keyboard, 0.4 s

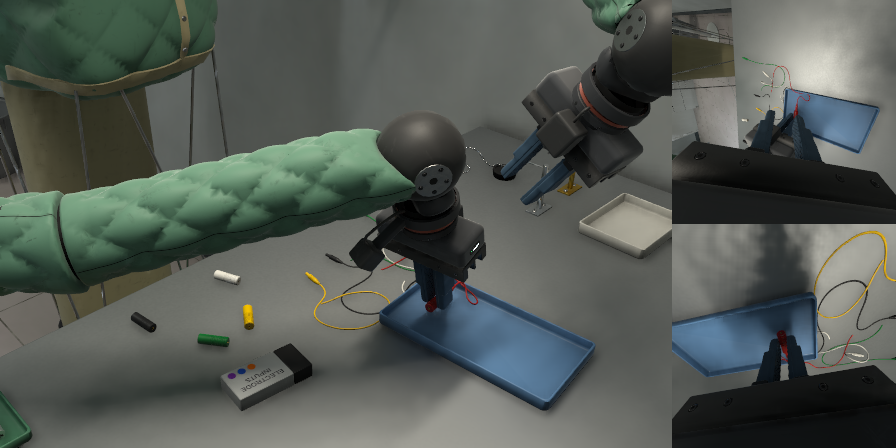R 117 509 672, 17 96 21, -77 0 64, 10. L 204 368 688, -40 84 37, 52 54 -66, 26. Camera 552, 0 52 85, 100 0 0

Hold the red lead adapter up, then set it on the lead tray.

R> f2 x10 L> d1
